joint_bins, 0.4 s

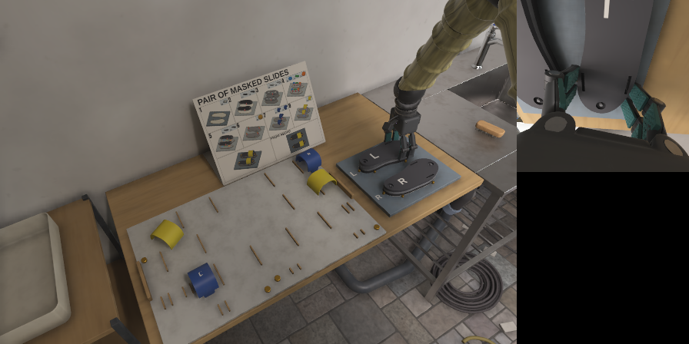R joints 152 39 -54 102 -4 -32 -99, 366 -843 49, -7 -4 -100, 63 -78 -2, 80. Torso joints 650. Base. Camera 392 133 853, 33 -62 -71, -91 -41 -7

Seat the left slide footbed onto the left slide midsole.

127 129 129 127 128 129 128 174 128 128 128 128
